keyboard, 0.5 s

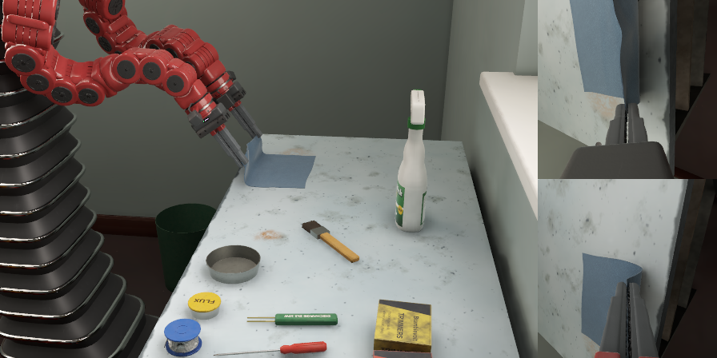R -78 588 1413, 56 82 -10, -81 57 14, 2. L -47 587 1586, 57 82 -10, -81 58 13, 2. Camera 1526, -1 41 91, 100 2 0

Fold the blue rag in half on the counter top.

R> d71 f3 s12 i3 j19 x2 L> d73 f3 s12 i3 j18 x2
